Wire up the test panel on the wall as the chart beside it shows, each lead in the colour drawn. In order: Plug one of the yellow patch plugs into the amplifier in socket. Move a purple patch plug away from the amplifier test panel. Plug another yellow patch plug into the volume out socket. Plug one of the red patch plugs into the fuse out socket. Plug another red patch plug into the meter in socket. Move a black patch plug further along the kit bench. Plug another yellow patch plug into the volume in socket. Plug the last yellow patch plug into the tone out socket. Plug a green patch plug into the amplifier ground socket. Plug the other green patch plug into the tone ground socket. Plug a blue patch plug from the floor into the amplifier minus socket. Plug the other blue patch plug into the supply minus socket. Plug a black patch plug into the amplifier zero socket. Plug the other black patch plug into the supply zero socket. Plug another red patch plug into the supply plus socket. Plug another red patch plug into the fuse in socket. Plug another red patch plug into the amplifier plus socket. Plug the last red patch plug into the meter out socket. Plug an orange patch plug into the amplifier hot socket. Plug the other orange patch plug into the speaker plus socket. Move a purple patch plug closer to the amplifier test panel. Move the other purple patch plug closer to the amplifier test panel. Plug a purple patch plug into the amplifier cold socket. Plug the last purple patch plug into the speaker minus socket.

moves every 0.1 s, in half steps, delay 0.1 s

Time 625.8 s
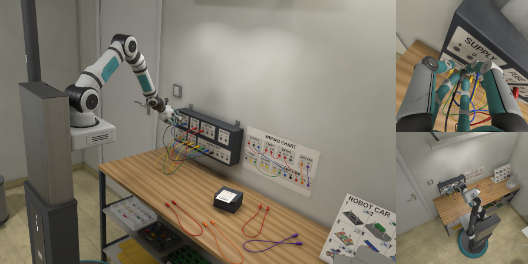C520 R479662736554569548548522415051t500463647i526492647m531542647r501511645l492490646e417540646

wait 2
R504496500
R508494505499500503500
R512494508
R512494508499500503500
R508496503
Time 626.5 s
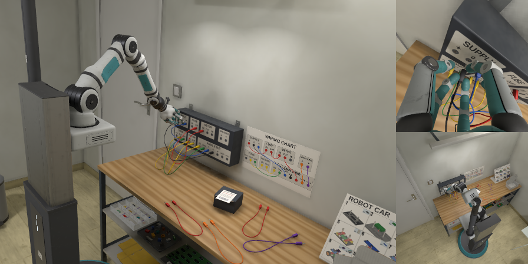C520 R481661738553570548547522415051t500463647i526492647m531542647r501511645l492490646e417541647

R504498500
R504500499
R506502500
R506502500
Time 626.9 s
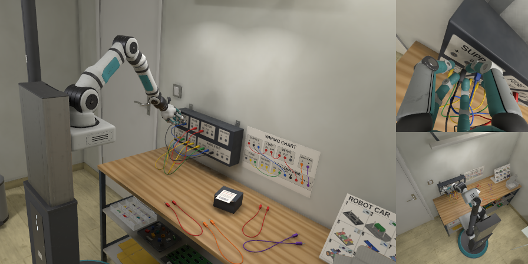C520 R482661739553571548547522415051t500463647i526492647m531542647r501511645l492490646e418542647

R504500500
R504496500
R503496501
hold
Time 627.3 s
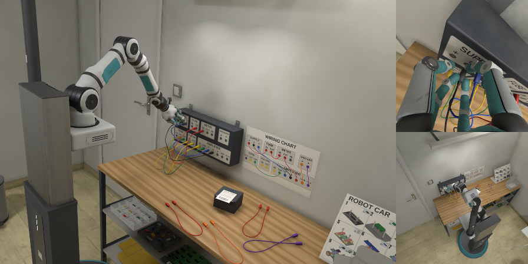C520 R484662740553571548547522415051t500463647i526492647m531542647r501511645l492490646e419543648

hold
hold
R500498496506500493500
R500498494512500487500
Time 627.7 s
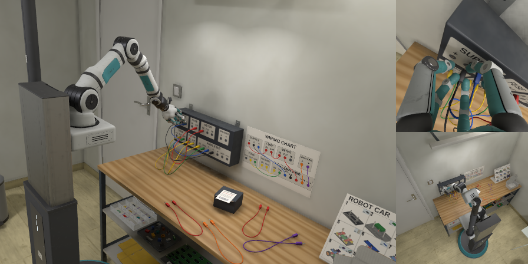C520 R484661740553570548547523415051t500463647i526492647m531542647r501511645l492490646e418543648

R498498494513500484500
R499498496515500484500
R499498498511500489500
R503498501505500496500
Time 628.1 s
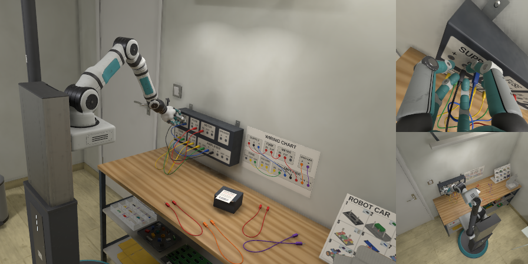C520 R484661740560558555550526417051t500463647i526492647m531542647r501511645l491491646e418544649

R508496503
R508496503
R508494503
hold
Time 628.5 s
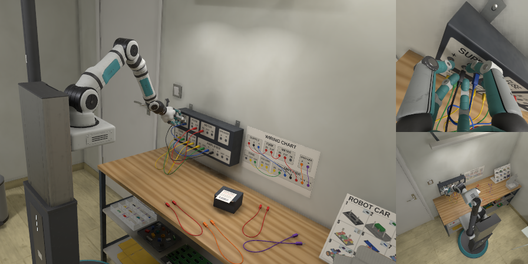C520 R484661740561557555550526418051t500463647i526492647m531542647r500512645l491491646e418545649

hold
hold
hold
Rt500506500i496501500m496496500r496499499l499502499
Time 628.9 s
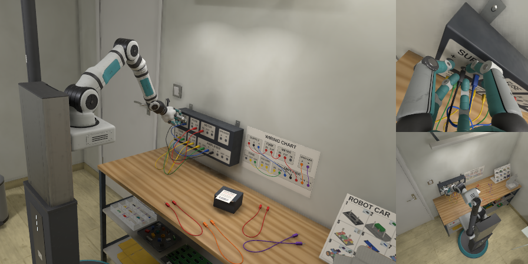C520 R485661741561557555550526418051t500463647i526492647m531542647r500512645l491491646e418545649

Rt500514500m493490503r494509500l490497500
Rm493490503r494509500l490497500
Rm492489502r494509500l490496500
R499498496m490486499r492508500l492499500
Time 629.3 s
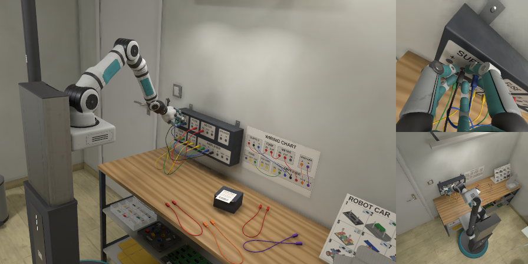C520 R485661741561557555550526418041t500477647i522493647m524533650r495520645l481488646e418545649

Rm489485497r493502501l497502500
Rr495498502l499504500
Rl501504501
Rr499497501l501503500
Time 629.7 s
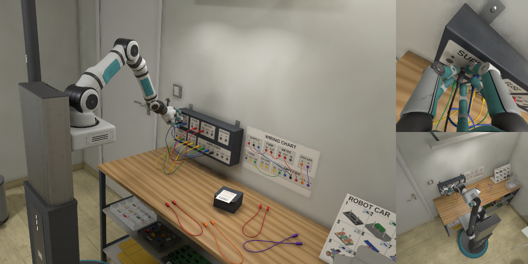C520 R485661741561557555550526418031t500477647i522493647m514519647r487521646l478491647e418545649

Rr500498500l501502500
Rr500498500
Rr500498500
R499498496502500499500r500497500
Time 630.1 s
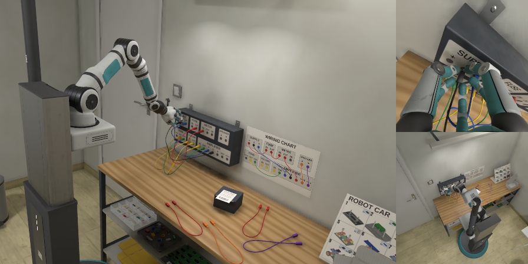C520 R485661741561557555550526418030t500477647i522493647m514518647r487519647l479493647e418545649

R498500494506500493500r499496500
R495504491510498488500
R495506491516498481500r500497499
R495508493522498474500
